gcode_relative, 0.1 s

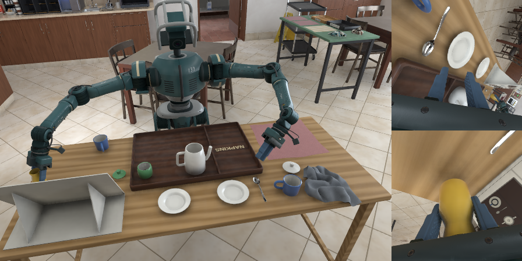R 511 -680 77, 32 -28 -90, 69 73 2, 50. L 618 277 134, 30 -64 -71, 31 -64 71, 30. Base. Camera 1436 -107 863, -82 11 -56, 16 99 -4

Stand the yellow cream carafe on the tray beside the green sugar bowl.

T1 G91 G1 X-2.5 Y3.9 Z7.2 A0.0 B0.0 C1.1 S45.4
